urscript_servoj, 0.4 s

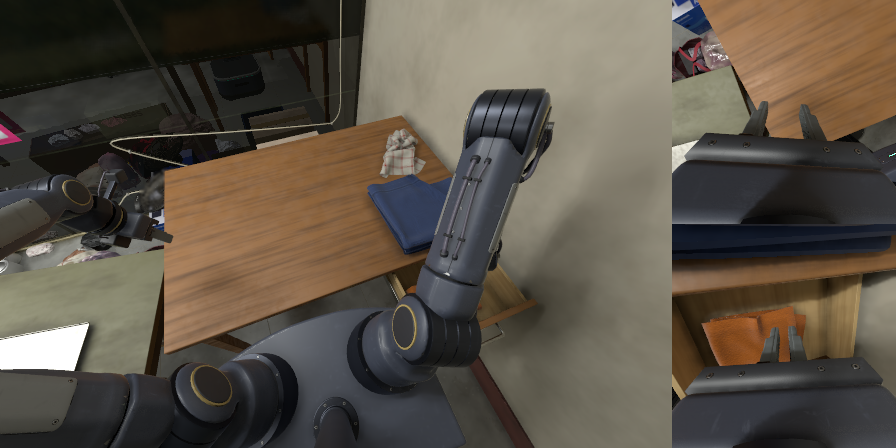R joints 17 40 -52 137 -36 -28 -17, 209 -467 773, 16 -30 -94, 1 -95 30, 13. L joints 28 13 18 106 -20 47 -28, 452 308 982, 23 -11 -97, -45 -90 0, 45. Torso joints 504. Base. Head -17 57. Camera 38 -21 1505, 51 -16 -84, -30 -96 0
servoj([0.3015, 0.6961, -0.9107, 2.3886, -0.6222, -0.4817, -0.3024]) # right
rq_move(226) # right
servoj([0.4910, 0.2316, 0.3187, 1.8540, -0.3457, 0.8165, -0.4872]) # left
rq_move(151) # left
set_torso([0.504])
set_base([0.000, 0.000, 0.0000])
set_head([-0.3004, 1.0005])

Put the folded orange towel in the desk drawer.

servoj([0.6290, 0.7234, -0.6598, 2.2027, -0.9190, -0.4398, -0.1361]) # right
rq_move(233) # right
servoj([0.4904, 0.2322, 0.3185, 1.8536, -0.3467, 0.8169, -0.4861]) # left
set_base([0.000, 0.000, 0.0001])
